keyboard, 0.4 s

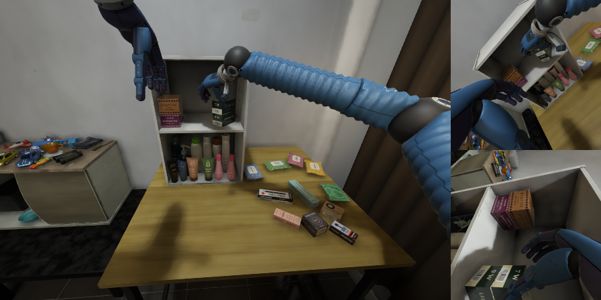R -38 151 733, 9 78 62, -89 -21 40, 83, tips 15 -8 141, 23 90 142, 6 91 142, -11 91 138. L -163 55 392, 0 100 0, 7 0 -100, 116, tips 15 27 139, 23 -111 142, 6 -111 142, -10 -112 137. Camera 572, 0 46 89, 100 -1 0

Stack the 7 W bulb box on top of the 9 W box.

R> d2 r4 s84 z22 thumb 0 -12 0 index 0 12 0 middle 0 12 0 ring 0 11 0 L> s1
